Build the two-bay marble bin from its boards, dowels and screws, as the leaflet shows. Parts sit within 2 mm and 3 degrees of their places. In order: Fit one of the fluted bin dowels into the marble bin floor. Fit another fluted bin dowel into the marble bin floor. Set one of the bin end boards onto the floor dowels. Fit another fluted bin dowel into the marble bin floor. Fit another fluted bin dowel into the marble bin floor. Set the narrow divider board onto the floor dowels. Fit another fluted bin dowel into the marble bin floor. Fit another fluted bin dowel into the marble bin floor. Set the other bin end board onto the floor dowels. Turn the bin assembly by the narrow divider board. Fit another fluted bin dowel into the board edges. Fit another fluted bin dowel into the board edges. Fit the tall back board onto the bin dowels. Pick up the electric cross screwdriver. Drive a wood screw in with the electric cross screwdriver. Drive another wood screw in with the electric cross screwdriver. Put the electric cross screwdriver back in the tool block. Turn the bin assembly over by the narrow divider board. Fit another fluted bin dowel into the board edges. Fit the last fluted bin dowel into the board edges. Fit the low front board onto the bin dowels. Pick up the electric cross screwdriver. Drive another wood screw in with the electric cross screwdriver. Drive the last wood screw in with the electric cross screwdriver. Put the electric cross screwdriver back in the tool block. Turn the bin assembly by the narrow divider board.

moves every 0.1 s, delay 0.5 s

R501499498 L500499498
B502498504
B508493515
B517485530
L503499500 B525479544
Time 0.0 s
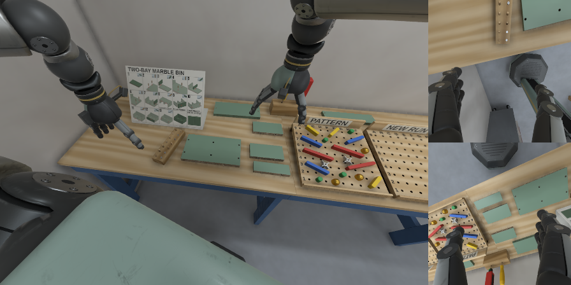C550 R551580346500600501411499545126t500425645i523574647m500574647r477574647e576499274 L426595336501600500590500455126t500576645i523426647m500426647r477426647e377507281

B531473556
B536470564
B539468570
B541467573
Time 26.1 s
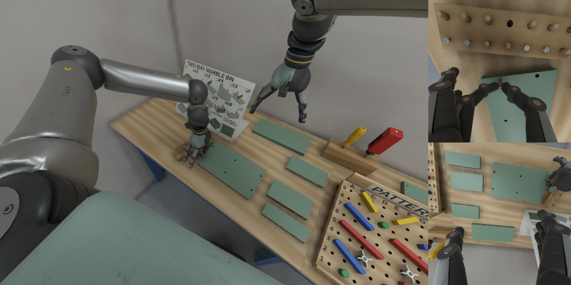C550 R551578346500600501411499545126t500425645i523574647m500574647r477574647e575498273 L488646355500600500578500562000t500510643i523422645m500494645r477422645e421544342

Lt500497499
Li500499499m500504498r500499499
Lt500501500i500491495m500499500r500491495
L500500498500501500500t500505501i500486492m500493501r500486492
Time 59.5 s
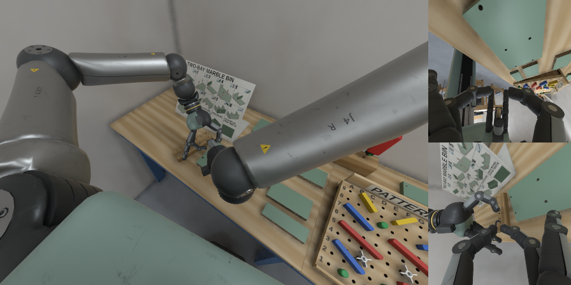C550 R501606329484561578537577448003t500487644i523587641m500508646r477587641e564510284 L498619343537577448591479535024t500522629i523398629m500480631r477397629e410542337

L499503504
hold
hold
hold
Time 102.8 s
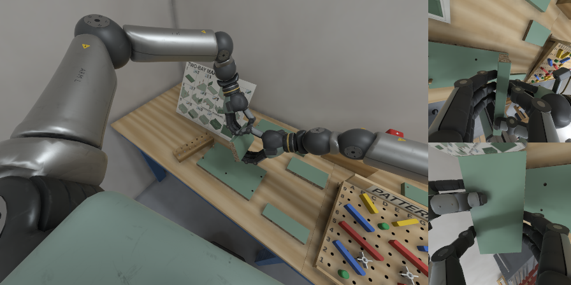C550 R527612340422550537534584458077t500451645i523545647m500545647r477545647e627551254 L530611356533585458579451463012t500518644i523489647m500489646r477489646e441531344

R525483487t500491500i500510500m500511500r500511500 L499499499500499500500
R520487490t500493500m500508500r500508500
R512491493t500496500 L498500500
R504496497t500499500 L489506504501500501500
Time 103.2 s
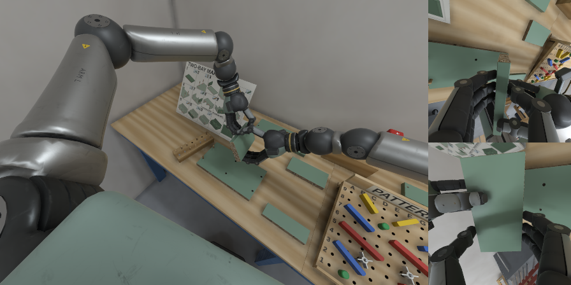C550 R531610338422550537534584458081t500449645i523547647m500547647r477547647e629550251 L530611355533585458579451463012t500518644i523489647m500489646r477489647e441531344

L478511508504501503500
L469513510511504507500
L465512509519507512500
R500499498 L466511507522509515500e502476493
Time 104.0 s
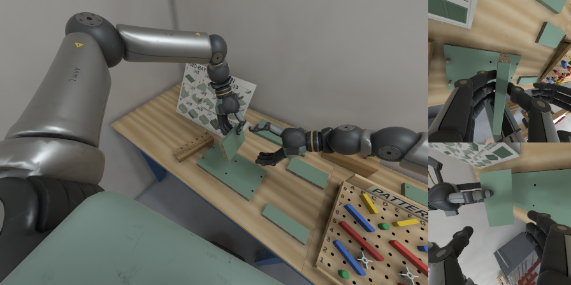C550 R539604334422550537534584458097t500442645i523557647m500557647r477557647e633547243 L518617360523593471581466452012t500518644i523489647m500489646r477489647e437528343

L494516501504502504500
L499508499
hold
hold
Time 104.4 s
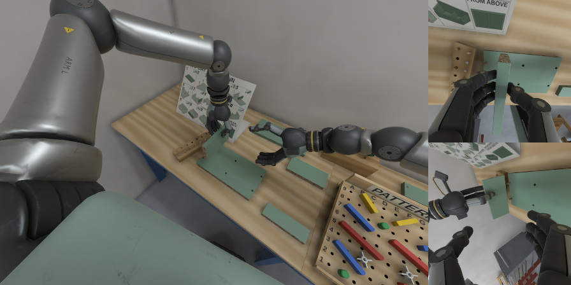C550 R539604334422550537534584458097t500442645i523557647m500557647r477557647e633547243 L506623364502600496579496438012t500518644i523489647m500489646r477489647e439522341

L499499499
hold
L496501502
L493503504500499500500
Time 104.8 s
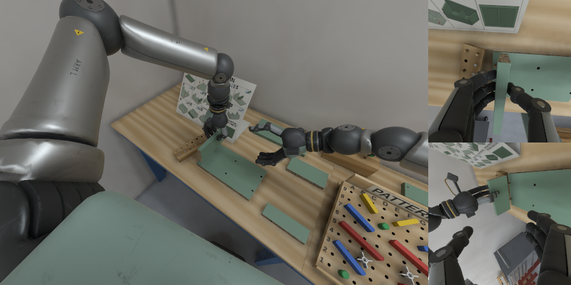C550 R539604334422550537534584458097t500442645i523557647m500557647r477557647e633547243 L503628365496600503577505436012t500518644i523489647m500489646r477489647e442523342

L491504505i500523488r500523488
L491504505500499501500
L493503503
L496502501e498507502
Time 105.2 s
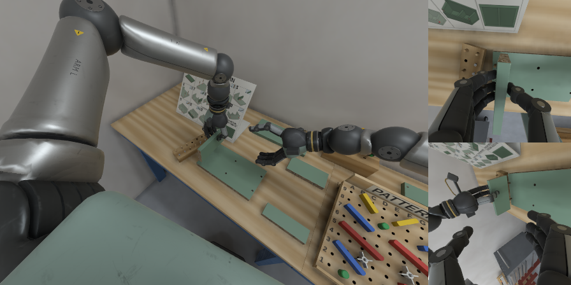C550 R539604334422550537534584458097t500442645i523557647m500557647r477557647e633547243 L503629365496600503577505436012t500518644i523489647m500489646r477489647e441523342

L498501500501500500500e499510503
L499501500e498507502
Le501506502
hold
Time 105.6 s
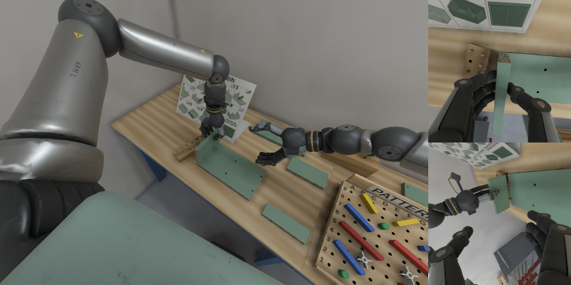C550 R539604334422550537534584458097t500442645i523557647m500557647r477557647e633547243 L499631368495600503578505437012t500518644i523489647m500489646r477489647e440524342

hold
hold
L500501498
L500503498
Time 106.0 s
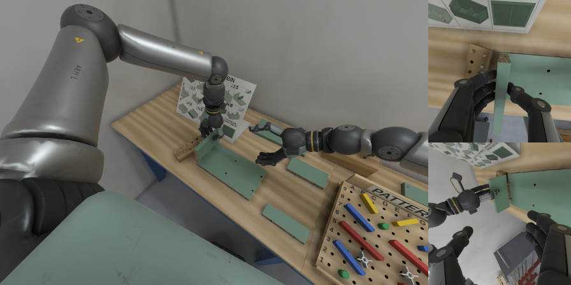C550 R539604334422550537534584458097t500442645i523557647m500557647r477557647e633547243 L499632368495600504578506437012t500518644i523489647m500489646r477489647e438528343

L500504498
L500504499r500524487
L500504499
L500504499
hold
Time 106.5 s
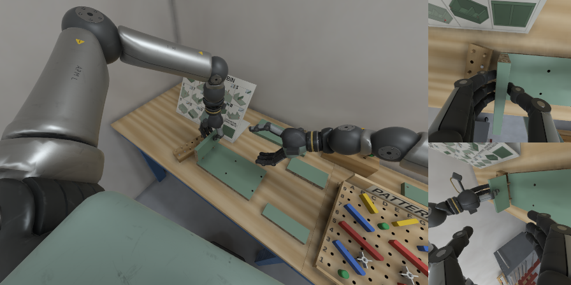C550 R539604334422550537534584458097t500442645i523557647m500557647r477557647e633547243 L499633368495600504578506437012t500518644i523489647m500489646r477489647e438528343

hold
hold
L500504499
L500507499
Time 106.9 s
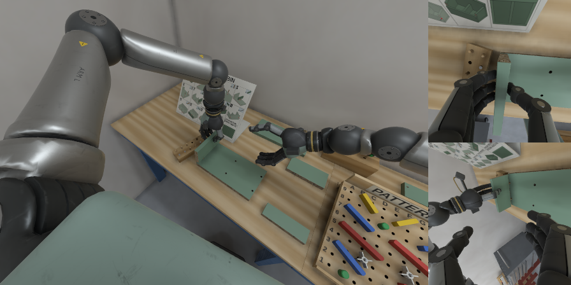C550 R539604334422550537534584458097t500442645i523557647m500557647r477557647e633547243 L499634368495600504578506437012t500518644i523489647m500489646r477489646e439529343

L500509499
L500510499t500467481
L500512499
L500513499
L500514499t500465479i500522490r500521490
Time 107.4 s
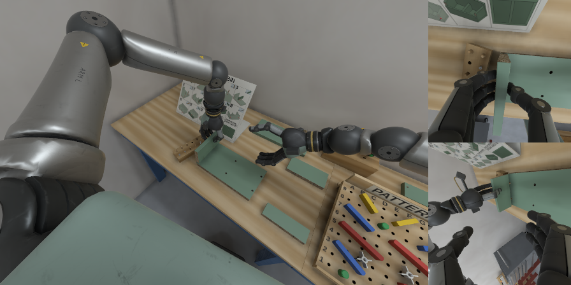C550 R539604334422550537534584458097t500442645i523557647m500557647r477557647e633547244 L499635368495600504578506437012t500518644i523489647m500489646r477489646e439530344

L500515499
L499516499
L499517499
L499517499
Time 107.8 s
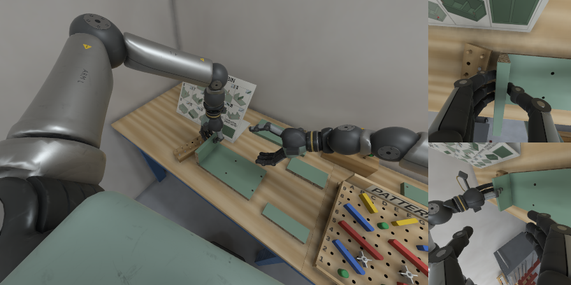C550 R539604335422550537534584458097t500442645i523557647m500557647r477557647e633547244 L499637369496600504578506437012t500518644i523489646m500489646r477489646e440531345

hold
hold
L499508499t500482492i500512496m500510496r500512496
L499501498500501500500t500501500i500501500m500501500r500501500
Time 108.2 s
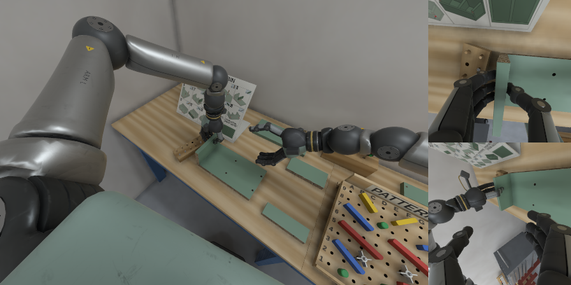C550 R540604335422550537534584458097t500442645i523557647m500557647r477557647e633547245 L499638369496600504578506437011t500517643i523489646m500488646r477488646e440532345

L500500498i500499500m500499500r500499500
L500499498500499499500
L499492498t500499500i500499500m500499500r500499500
L499484498t500500499m500499500
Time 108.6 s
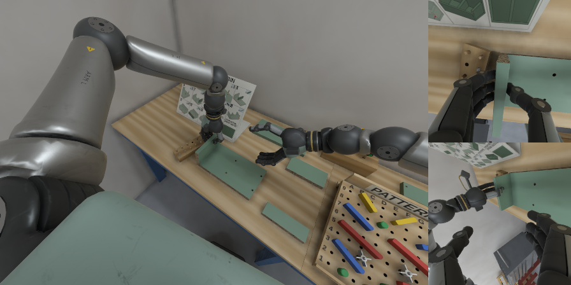C550 R540604335422550537534584458097t500442645i523557647m500557647r477557647e633547245 L500639369495600505578506437011t500517643i523488647m500488646r477488646e440532346

L499475499t500504500i500495500m500495500r500495500
L499474499499500501500t500509500i500488499m500489500r500489499e502484496
Lt500510501i500489499m500491500
L500500500t500506501i500493500r500493500
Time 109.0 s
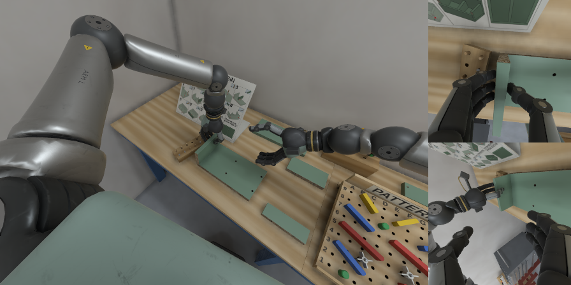C550 R539604334422550537534584458097t500442645i523557647m500557647r477557647e633547243 L499638368496600504578506438016t500520644i523486647m500486646r477486647e438531344

L499505500t500502501i500498500
Lt500499500
Lt500497500
Lr500501500
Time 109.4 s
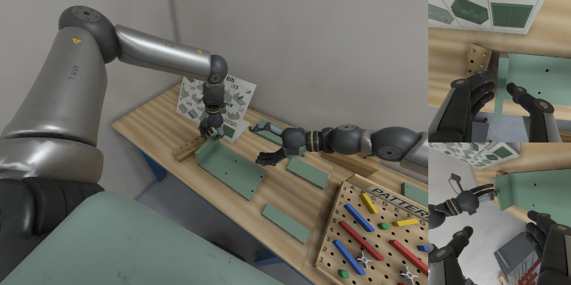C550 R539604334422550537534584458097t500442645i523557647m500557647r477557647e633547243 L499629368496600504578506438027t500524644i523480647m500480646r477480646e438526342

Lt500499500r500500501
L500500499t500506503i500490502m500493502r500490502
Lt500523505i500470503m500477504r500470503
Lt500540503i500440494m500460502r500441494
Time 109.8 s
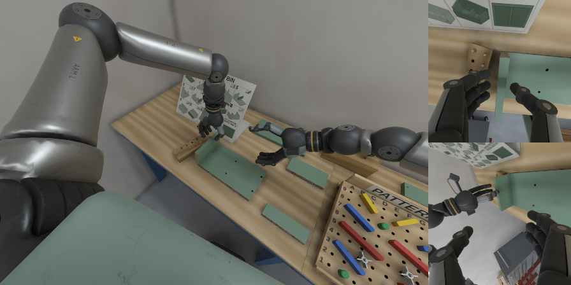C550 R539604334422550537534584458097t500442645i523557647m500557647r477557647e633547243 L499630368495600503578506438034t500528645i523476647m500476647r477475646e438526342

Lt500540499i500434483m500457498r500435483
Lt500533496i500449480m500469496r500449480
Li500478488
Lt500511497i500490492r500488491
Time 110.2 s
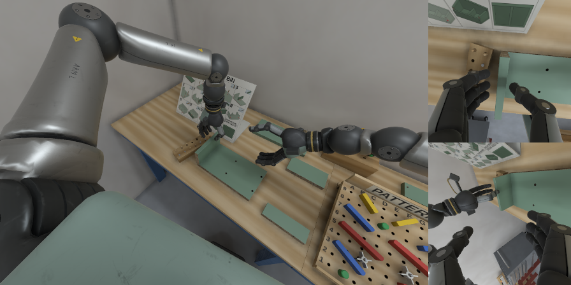C550 R539604334422550537534584458097t500442645i523557647m500557647r477557647e633547243 L499630368495600503578506438044t500531647i523467649m500470649r477467649e438527343

Lt500505498i500495496
R502499498 L500498499t500501499m500501500
R512498493 L500496499500499500500t500496499m500505500
R525497487 L499492499500498500500t500493500m500508500
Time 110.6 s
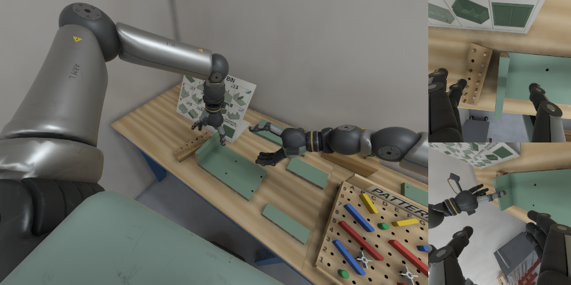C550 R539604334422550537534584458097t500442645i523557647m500557647r477557647e633547243 L499630368495600503578506438126t500571647i523402633m500428647r477402633e438527343

R538496481e510495470 L498489499500496499500t500490500m500510500
R546496477e513494462 L497487500500495499500t500489500m500511500
R545495477e510498463 L496487501500494500500t500491499m500511499
R540496480e507498469 L495487503500493500500t500493499m500510499
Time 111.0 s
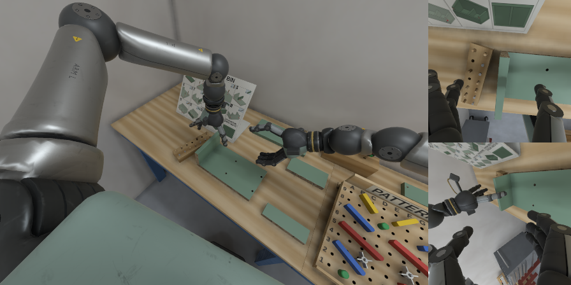C550 R540604334422550537534584458097t500442645i523557647m500557647r477557647e633547243 L499630368495600503578506438126t500574645i523397629m500427647r477398629e438526342

R530498485 L492491504500493499500t500494499m500510499
R518497491 L491492505500493499500t500494500m500510500
R507499496 L490494504500493500500t500493500m500511500
R501499499 L490495505500493500500t500492500m500512500
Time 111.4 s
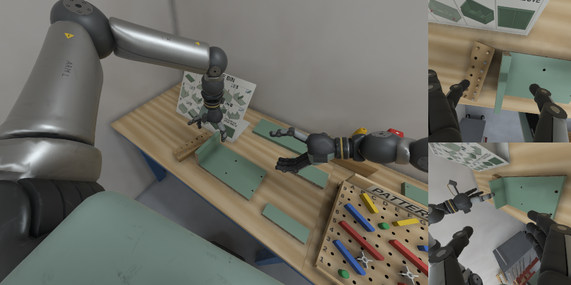C550 R559602324422550538534584458097t500442645i523557647m500557647r477557647e639545225 L498624369496600503582505444103t500562645i523397629m500441647r477397629e436524342

L490497505500493499500t500491500m500512500
L491497504500493499500t500491500m500512500
L491498504500493499500t500491500m500512500
L491499504500493500500t500491500m500512500
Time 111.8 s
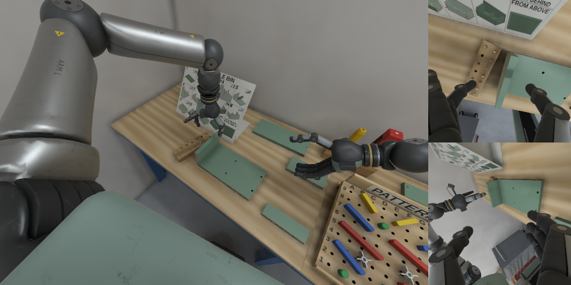C550 R568602320422550537534584458097t500442645i523557647m500557647r477557647e640544218 L495621371496600503588504453085t500556645i523397629m500453646r477397629e433523341

L491500505500493500500t500491500m500512500
L491500505500493499500t500491500m500512500
L491501504500493499500t500490500m500505500
L491502504500493500500t500489500m500505500
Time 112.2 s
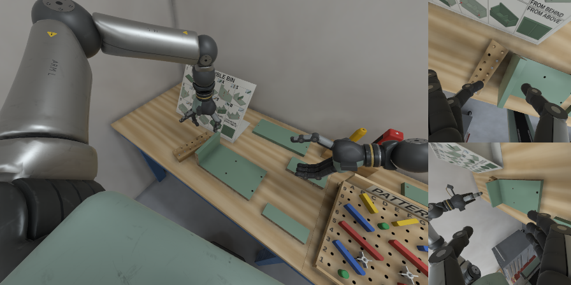C550 R568602320422550537534584458097t500442645i523557647m500557647r477557647e640544218 L491620373497600502593503463062t500547645i523397629m500467646r477397629e429524340

L492503503500493500500t500488500m500503500
L493505503500493499500t500488500
L493506503500493499500m500501500
L493506503500492500500t500491497i500502501m500515495r500502502
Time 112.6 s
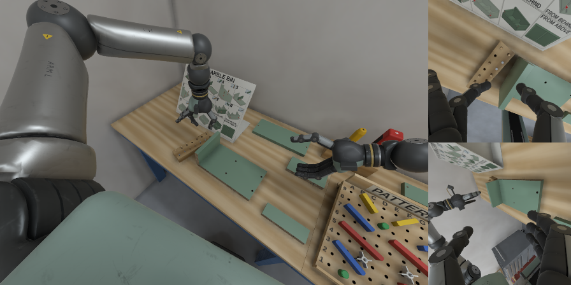C550 R568602320422550537534584458097t500442645i523557647m500557647r477557647e640544218 L487620376498600501596502473040t500537645i523397629m500479646r477397629e426525340

L494507502500492500500t500499500i500501500m500501500r500500501
L495508502500493499500t500497500m500499501
L496509502500493499500t500493498i500500501m500506498r500501501
L496510501500493500500t500482494i500502502m500522489r500504503
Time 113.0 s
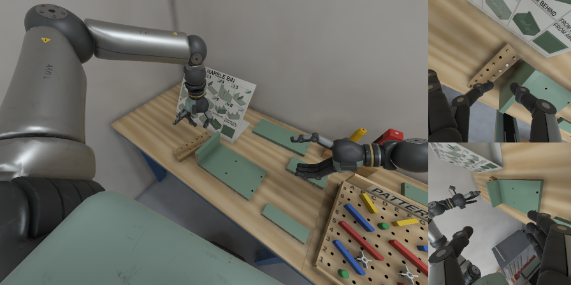C550 R568602320422550537534584458097t500442645i523557647m500557647r477557647e640544218 L484622378499600501599501483026t500525645i523397629m500482646r477397629e424527340

L496510501500493500500t500499501i500499500m500497501r500499499
L497511501500493499500t500503502
L497512500500493499500
L498512500500494500500
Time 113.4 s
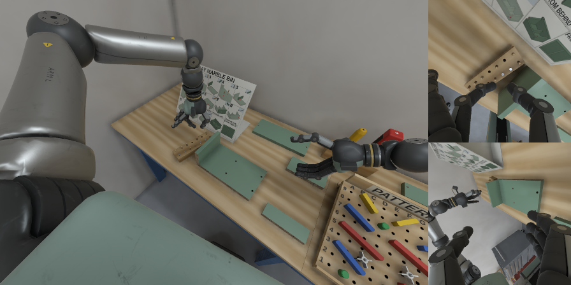C550 R568602320422550537534584458097t500442645i523557647m500557647r477557647e640544218 L482626379499600501600501495018t500521644i523398629m500486646r477398630e423530340

L499512500500494500500
L499513499500495500500
L499511499500496500500m500499500
L499510499
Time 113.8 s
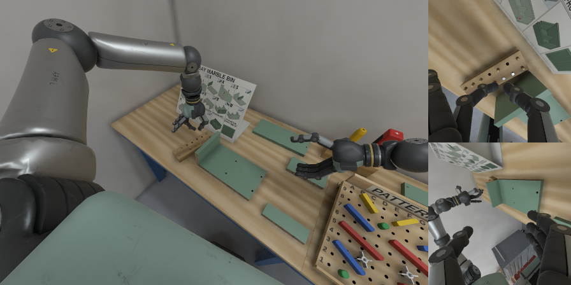C550 R568602320422550537534584458097t500442645i523557647m500557647r477557647e640544218 L481632380500600500600500505015t500518644i523397629m500486646r477398630e422533341

L500507499500499499500
L500504499
hold
hold
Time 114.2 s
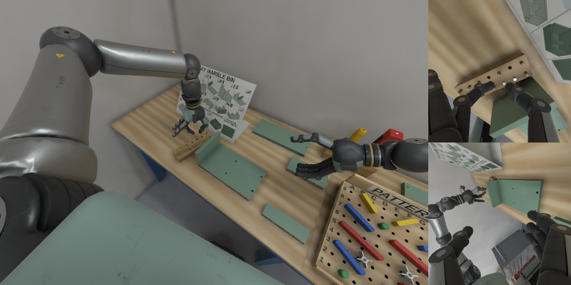C550 R568602320422550537534584458097t500442645i523557647m500557647r477557647e640544218 L480637380500600500599500513019t500519645i523397629m500483647r477398629e423536342

hold
L499504500e504499501
L498509500501501501500
L497511500
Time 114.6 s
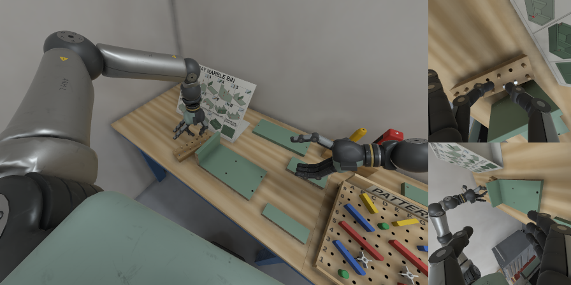C550 R568602320422550537534584458097t500442645i523557647m500557647r477557647e640544218 L481640380501600500599500514019t500519645i523397629m500483647r477398629e423537342

L498511500
L498510500
L498508500
L499506499
L500503499
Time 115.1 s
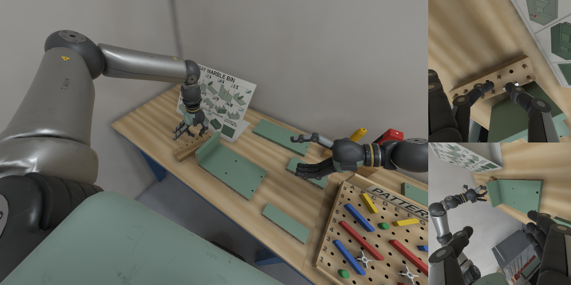C550 R568601320422550537534584458097t500442645i523557647m500557647r477557647e640544218 L480642380500600500599500513019t500519645i523397629m500483647r477398629e424538342

L500501499
hold
hold
hold
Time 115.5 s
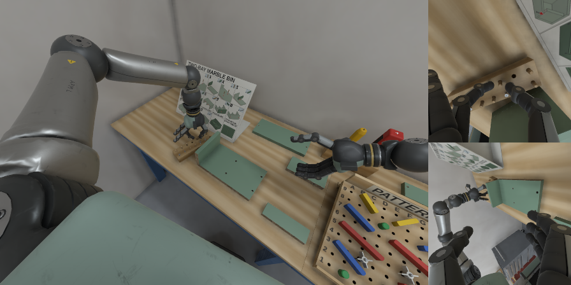C550 R568601320422550537534584458097t500442645i523557647m500557647r477557647e640544218 L479646381500600500599500513019t500519645i523397629m500483647r477398629e424540343

L499498499500501500500t500497500m500504500
Lt500495500m500505500
Lm500505500
L500500499500499500500t500495500m500506500
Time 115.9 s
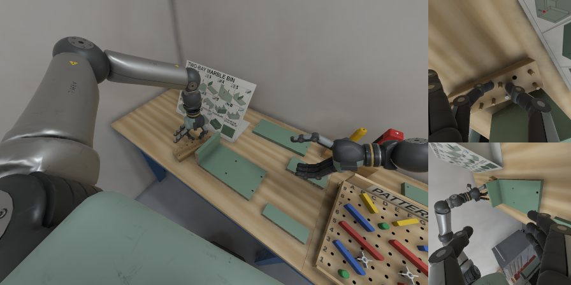C550 R568601320422550537534584458097t500442645i523557647m500557647r477557647e640544218 L480647380500600500599500513019t500519645i523397629m500483647r477398629e425540343

Lt500495500m500506500
Lt500495500m500506500
Lt500495500m500506500
Lt500498499m500505498r500501501
L499499499t500495497i500503503m500510495r500504503
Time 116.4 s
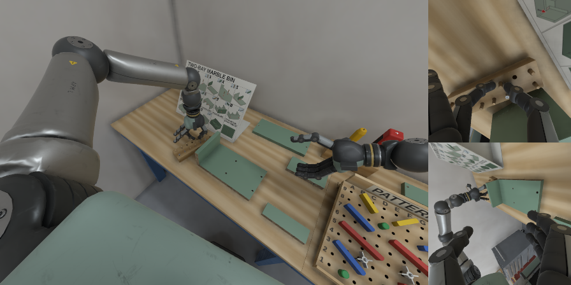C550 R568601320422550537534584458097t500442645i523557647m500557647r477557647e640544218 L479647380500600500599500512011t500515645i523397629m500487647r477398629e425540343

Lt500494497i500508506m500511494r500506505
Lt500492497i500508506m500512495r500506505
Li500506505r500506505
L500498499i500507505m500511496r500506505
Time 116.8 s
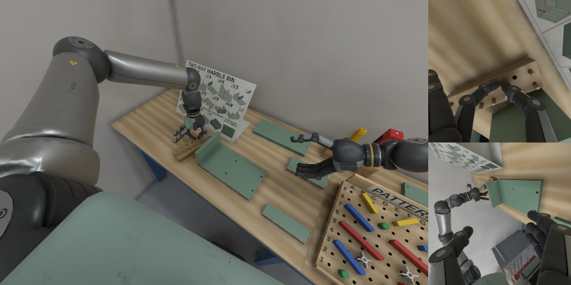C550 R568601320422550537534584458097t500442645i523557647m500557647r477557647e640544218 L480647381500600500599500513005t500512646i523397629m500490648r477398629e425540343

L500492499m500511495r500507505
L500486499i500507504r500507505
L499482499i500507504r500504503
L499479499i500507504r500504502
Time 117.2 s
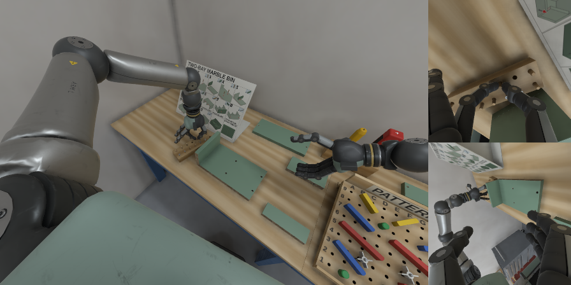C550 R568601320422550537534584458097t500442645i523557647m500557647r477557647e640544218 L479647380500600500599500513003t500512645i523405635m500491647r477403634e424540343

L501473498i500507504r500501501
L502467496500499500500
L506458491500498500500i500504502r500502501
L512454483500498500500i500503501r500501500
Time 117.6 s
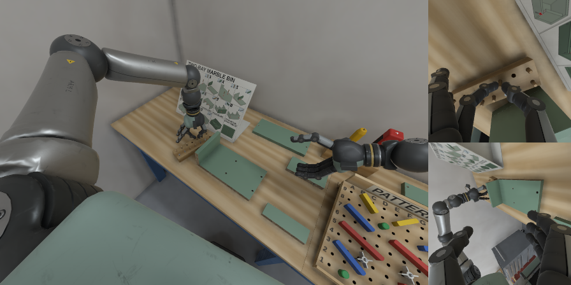C550 R568601320422550537534584458097t500442645i523557647m500557647r477557647e640544218 L480643380500600500599500513003t500512645i523412640m500491647r477410640e423538342

L520463471500497500500e506479496
L527477462500497501500i500503501r500502501e514478498
L531494457499497501500r500505502e518484501
L532508456499496500500e522496505
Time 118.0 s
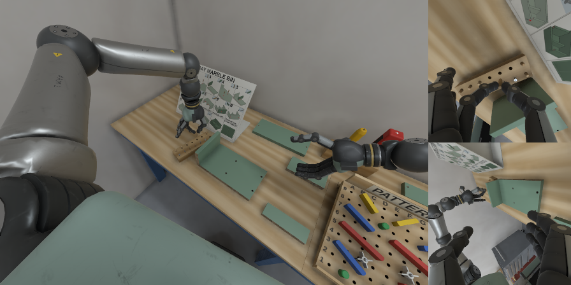C550 R568601320422550537534584458097t500442645i523557647m500557647r477557647e640544218 L480631380500600501599500514003t500512645i523418644m500491647r477412641e421532340

L531516457499496500500
L531519458500497500500r500504502
L530522459500497499500
L529524460500497499500
